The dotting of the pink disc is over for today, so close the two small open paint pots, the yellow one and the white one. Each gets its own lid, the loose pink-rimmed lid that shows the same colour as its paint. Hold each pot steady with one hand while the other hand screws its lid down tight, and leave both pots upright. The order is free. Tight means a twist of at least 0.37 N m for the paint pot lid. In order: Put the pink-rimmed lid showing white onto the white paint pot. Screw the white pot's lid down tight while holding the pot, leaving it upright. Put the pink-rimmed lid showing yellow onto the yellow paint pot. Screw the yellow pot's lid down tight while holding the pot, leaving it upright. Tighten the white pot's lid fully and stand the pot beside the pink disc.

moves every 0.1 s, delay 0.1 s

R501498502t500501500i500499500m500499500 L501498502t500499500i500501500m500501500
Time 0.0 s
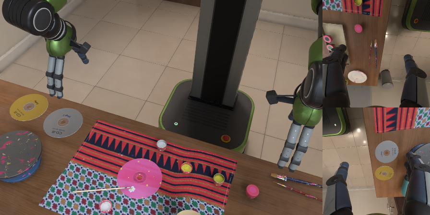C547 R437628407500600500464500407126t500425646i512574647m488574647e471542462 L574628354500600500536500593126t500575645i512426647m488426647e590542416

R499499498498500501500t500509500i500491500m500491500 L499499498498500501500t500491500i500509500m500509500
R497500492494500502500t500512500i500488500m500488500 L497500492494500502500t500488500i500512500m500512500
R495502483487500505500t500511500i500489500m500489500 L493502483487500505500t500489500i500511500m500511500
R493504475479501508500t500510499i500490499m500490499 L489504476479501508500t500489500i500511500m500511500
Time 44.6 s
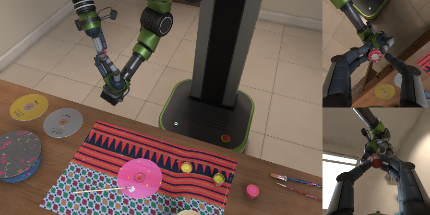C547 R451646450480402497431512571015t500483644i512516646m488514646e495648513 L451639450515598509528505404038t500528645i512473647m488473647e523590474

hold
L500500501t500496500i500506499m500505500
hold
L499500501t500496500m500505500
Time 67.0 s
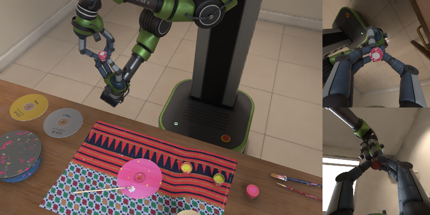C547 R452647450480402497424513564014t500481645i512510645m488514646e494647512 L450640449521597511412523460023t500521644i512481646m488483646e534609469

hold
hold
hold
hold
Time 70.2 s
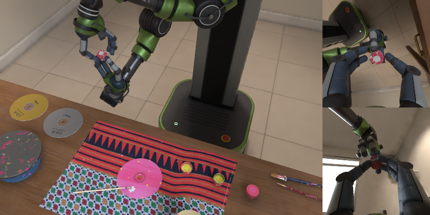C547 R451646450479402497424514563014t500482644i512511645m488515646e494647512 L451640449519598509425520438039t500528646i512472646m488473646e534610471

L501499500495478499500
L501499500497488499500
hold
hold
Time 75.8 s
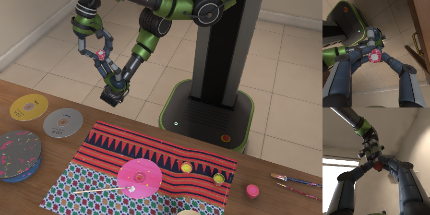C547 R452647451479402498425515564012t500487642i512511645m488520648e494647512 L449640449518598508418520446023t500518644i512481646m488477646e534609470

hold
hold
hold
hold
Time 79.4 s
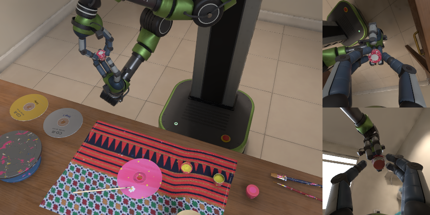C547 R451646450480402497431512571043t500470646i512529647m488529647e495648513 L449641450518598508418520446024t500520646i512482646m488476646e534609471

hold
hold
hold
hold
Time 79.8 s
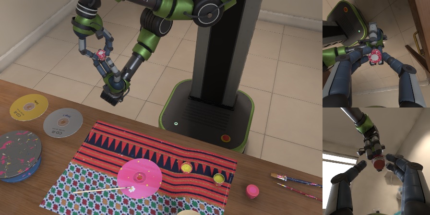C547 R451646450480402497431512571043t500470646i512529647m488529647e495648513 L449641450518598508418520446024t500520646i512482646m488476646e534609471

hold
hold
hold
hold
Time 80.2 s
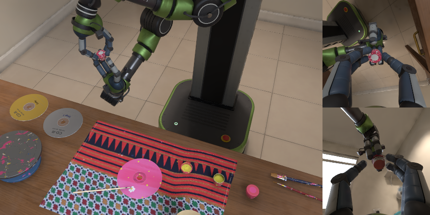C547 R451646450480402497431512571043t500470646i512529647m488529647e495648513 L449641450518598508418520446024t500520646i512482646m488476646e534609471

hold
hold
L502498500499495499500
L503496500498490498500
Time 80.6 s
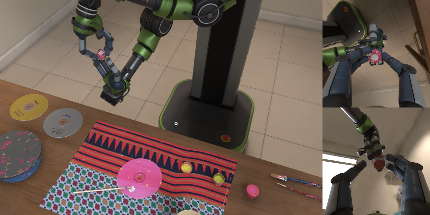C547 R451646450480402497431512571043t500470646i512529647m488529647e495648513 L449641450518598508418520446024t500520646i512482646m488476646e534609471

L503495500497481496500
L504494500496473495500
L504495500495466495500
L504497500494462496500
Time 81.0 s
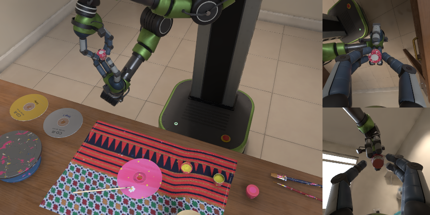C547 R451646450480402497431512571043t500470646i512529647m488529647e495648513 L450640449521597509431521431024t500520646i512482646m488476646e531606472

L503498501493461497500
L503498501493461498500
L502498501493461498500
L502498500493461498500
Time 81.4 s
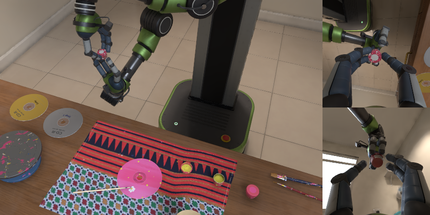C547 R451646450480402497431512571043t500470646i512529647m488529647e495648513 L450639450520597511466518408024t500520646i512482646m488476646e528601473

L502499501493461497500
L503499501494463497500
L503498501495469498500
L503498501496477498500
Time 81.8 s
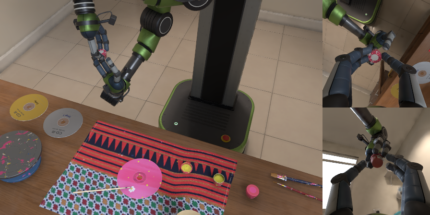C547 R451646450480402497431512571043t500470646i512529647m488529647e495648513 L451639450518598512506512401024t500520646i512482646m488476646e524594473

L502499501497486499500
hold
hold
hold
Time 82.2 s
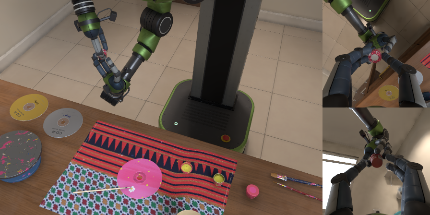C547 R451646450480402497431512571043t500470646i512529647m488529647e495648513 L451639450517598512522508403024t500520646i512482646m488476646e523590473

hold
hold
hold
hold
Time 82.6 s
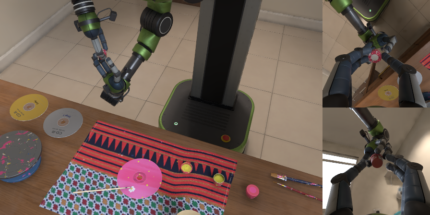C547 R451646450480402497431512571043t500470646i512529647m488529647e495648513 L451639450517598512522508403024t500520646i512482646m488476646e523590473

hold
Rt500501499
hold
hold
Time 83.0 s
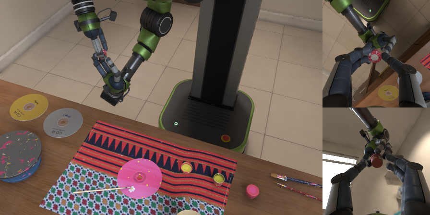C547 R451646450480402497431512571042t500470645i512529647m488529647e495648513 L451639450517598512522508403024t500520646i512482646m488476646e523590473

hold
hold
hold
Rt500500501
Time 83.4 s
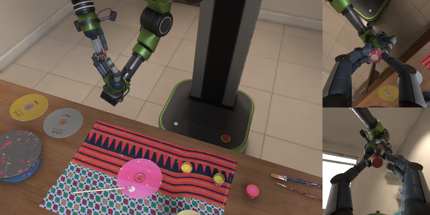C547 R451646450480402497431512571042t500470645i512529647m488529647e495648513 L451639450517598512522508403024t500520646i512482646m488476646e523590473

hold
hold
hold
Rt500503500i500498500m500499500
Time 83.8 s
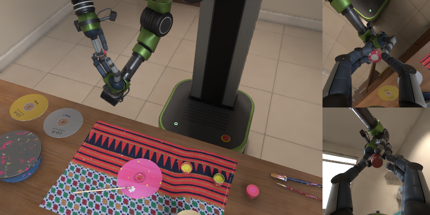C547 R451646450480402497431512571042t500470646i512529647m488529647e495648513 L451639450517598512522508403024t500520646i512482646m488476646e523590473

Rt500506500i500495500m500495500
R501498501i500495500
Rt500506500i500495500m500495500
Rt500507499i500494499m500495500
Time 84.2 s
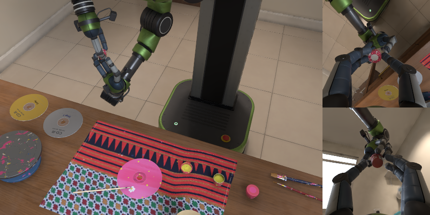C547 R451646450480402497431512571036t500473646i512527647m488525646e495648513 L451639450517598512522508403024t500519645i512481646m488476646e523590473

Rt500507499m500495500
Rt500507499i500494499m500495500
Rt500507499i500494500m500495500
Rt500507499m500495500
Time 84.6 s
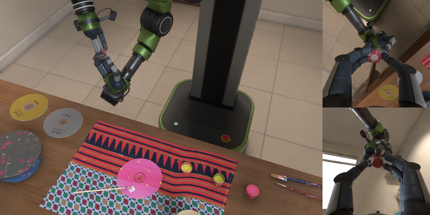C547 R451646450480402497431512571031t500474646i512525647m488520647e495648513 L450639450516598512522508403023t500519645i512481646m488476646e523590473

Rt500508499i500494500m500495500
Ri500493499m500501500
Rt500508499i500492499m500501500
Rt500508499
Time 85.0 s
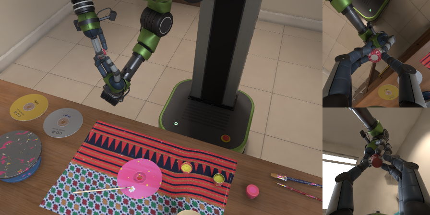C547 R451646450480402497431512571026t500478646i512522648m488518647e495648513 L450639450516598512522508403023t500519645i512481646m488476646e523590473

Rt500508499i500493499
Rt500508499i500499500
Rt500508499
Rt500509499
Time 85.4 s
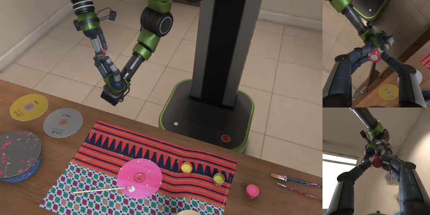C547 R451646450480402497430512571021t500480647i512518647m488519647e495648513 L450639450516598512521508403023t500518645i512481646m488475646e523590473

Ri500499499
Rt500510498
Rt500511498
hold
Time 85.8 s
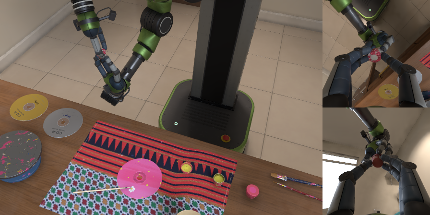C547 R451646450480402497430512571020t500482648i512519647m488520647e495648513 L450639450516598512521508403023t500518645i512481646m488475647e523590473

Rt500507497m500498499
Rt500513494i500492497m500492497 Lt500495499m500507498
Rt500520490i500487495m500486495
Rt500523489i500483494m500483494
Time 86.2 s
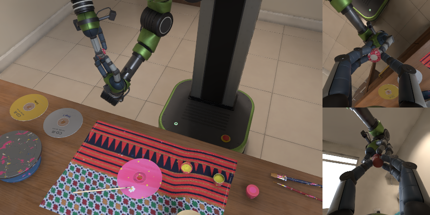C547 R451646450480402497430512571017t500485646i512519646m488519647e495648513 L450639450516598512521508403023t500518645i512480646m488475647e523590473

hold
Ri500485495
hold
hold
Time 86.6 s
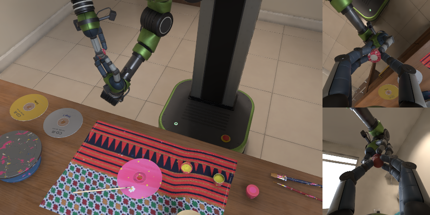C547 R451646450480402497430512571015t500486646i512518646m488519646e495648513 L450639450516598512521508403023t500518645i512480646m488475647e523590473

hold
hold
hold
hold
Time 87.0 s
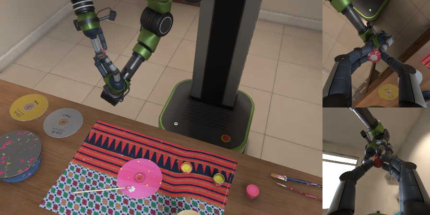C547 R451646450480402497430512571015t500486646i512518646m488519646e495648513 L450639450516598512521508403023t500518645i512480646m488475647e523590473

hold
hold
hold
hold
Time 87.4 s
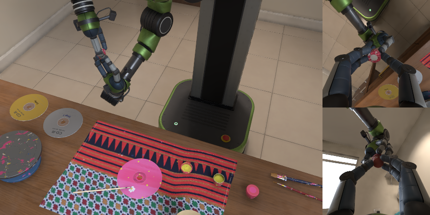C547 R451646450480402497430512571015t500486646i512518646m488519646e495648513 L450639450516598512521508403023t500518645i512480646m488475647e523590473

hold
hold
hold
hold
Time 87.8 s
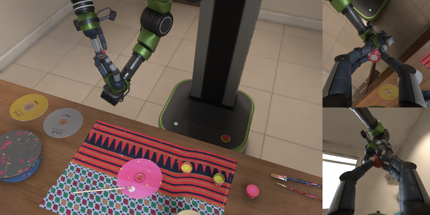C547 R451646450480402497430512571015t500486646i512518646m488519646e495648513 L450639450516598512521508403023t500518645i512480646m488475647e523590473

hold
hold
hold
hold
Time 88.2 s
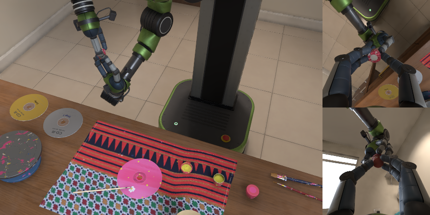C547 R451646450480402497430512571015t500486646i512518646m488519646e495648513 L450639450516598512521508403023t500518645i512480646m488475647e523590473

hold
hold
hold
hold
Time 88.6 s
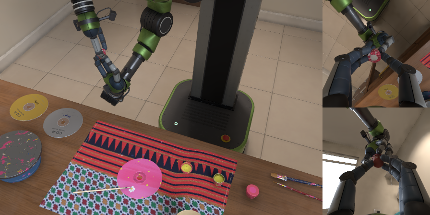C547 R451646450480402497430512571015t500486646i512518646m488519646e495648513 L450639450516598512521508403023t500518645i512480646m488475647e523590473

Lt500496499i500506498
Lt500498499i500503499m500503499
Lt500501500i500499500m500499500
Lt500502500i500498500m500498500
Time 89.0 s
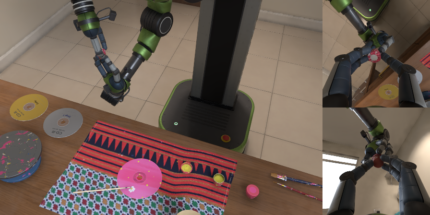C547 R451646450480402497430512571015t500486646i512518646m488519646e495648513 L450639450516598512521508403024t500518645i512480646m488474647e523590473

Lt500503500i500497500m500497500
Lt500505500i500496500m500496500
Lt500509500i500495500m500495500
Lt500510501
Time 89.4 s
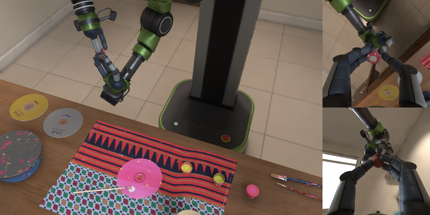C547 R451646450480402497431512571015t500487646i512518646m488519647e495648513 L451639450517598512522508403032t500522645i512476646m488470647e523590473

Lt500507501m500500499
L501498501500499500500t500502501m500504500
L501498501499497500500t500499500i500499500
L499498502497496501500
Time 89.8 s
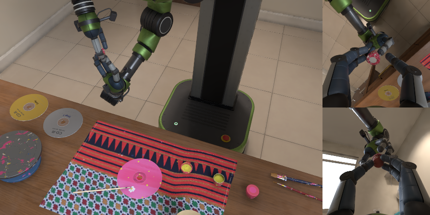C547 R451646450480402497431512571015t500487646i512518646m488519647e495648513 L451639450517598512522508403041t500530646i512473646m488470646e523590473

L498499503496497501500
L497499503498506502500
L498499502501518502500
L500500501504529503500
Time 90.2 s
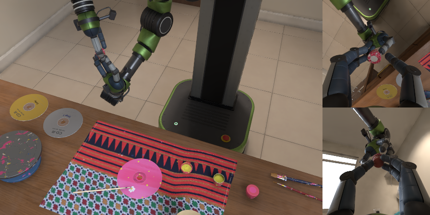C547 R451646450480402497431512571015t500487646i512518646m488519647e495648513 L450639450516598510522506403039t500529646i512473646m488472647e523591474

L501499500505536503500
L501500500506539503500
L501499500506540503500
L501499500506539503500
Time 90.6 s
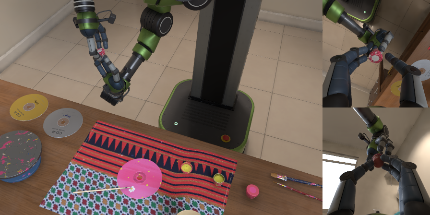C547 R451646450480402497431512571015t500487646i512518646m488519647e495648513 L449639450516598509485512402039t500529646i512473646m488472647e527600474

L501499500506538503500
L501499500504531502500
L501499500503523502500
hold
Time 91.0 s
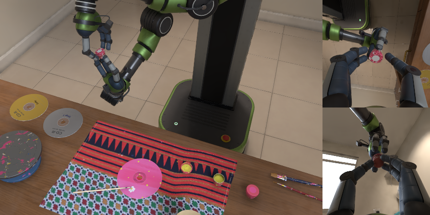C547 R451646450480402497431512571015t500487646i512518646m488519647e495648513 L449639450518598508450516415039t500529646i512473646m488472647e531605473

hold
L501499501
L501499501500501500500
hold
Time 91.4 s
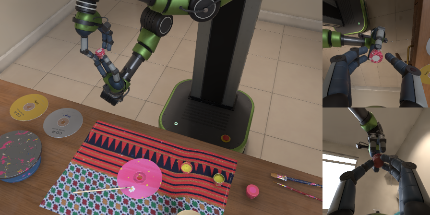C547 R451646450480402497431512571015t500487646i512518646m488519647e495648513 L449639450517598508443517420039t500529646i512473646m488472647e531606473

hold
L500499501t500497500i500502501m500503500
L499499500t500495500i500504501m500505500
L498499500t500495500i500504500m500505500
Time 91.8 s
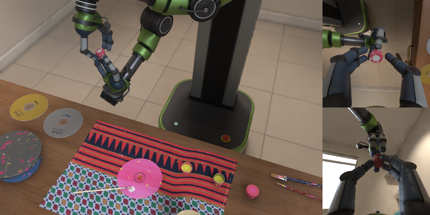C547 R451646450480402497431512571015t500487646i512518646m488519647e495648513 L449639450518598508443517420037t500527645i512473647m488473647e531606473

Lt500495500i500506500m500505500
Lt500495500i500506500m500505500
Lt500495500i500505500m500505500
L501499501501501500500t500499500i500501500m500501500
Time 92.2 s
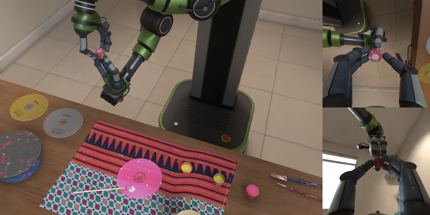C547 R451646450480402497431512571015t500487646i512518646m488519647e495648513 L448639450518598508443517420027t500522646i512479647m488478647e531605473

L501500501501502500500t500492497i500507498m500507498
L501500501501505501500t500484493i500513495m500513495
L501500501501506501500t500479490i500518493m500518493
L501500501501506501500t500480492
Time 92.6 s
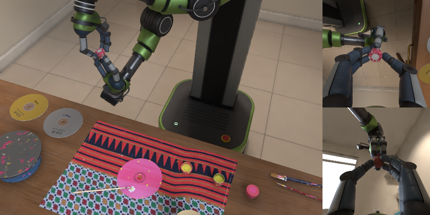C547 R451646450480402497431512571014t500487646i512518646m488519647e495648513 L448639450518598508440518422024t500520645i512480647m488479647e531606473

hold
L501499500
hold
hold
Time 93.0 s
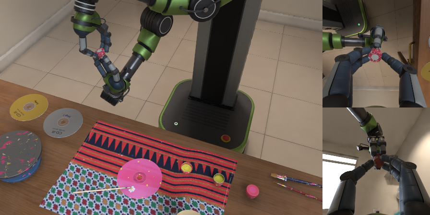C547 R451646450480402497431512571014t500487646i512518646m488519647e495648513 L448639450518598509437518424023t500519644i512480646m488479646e531606473

hold
hold
hold
hold
